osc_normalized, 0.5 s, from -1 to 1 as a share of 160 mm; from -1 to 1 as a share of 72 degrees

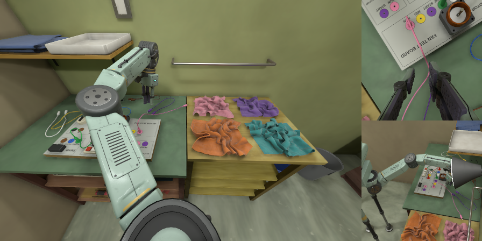R 818 55 133, -20 16 -97, 71 70 -3, 26. Base. Camera 237 -15 513, 72 -13 -69, -18 -98 0

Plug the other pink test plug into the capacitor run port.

[0.145, -0.009, -0.048, -0.037, -0.098, 0.528, 0.56, 0.000, 0.000, 0.000]
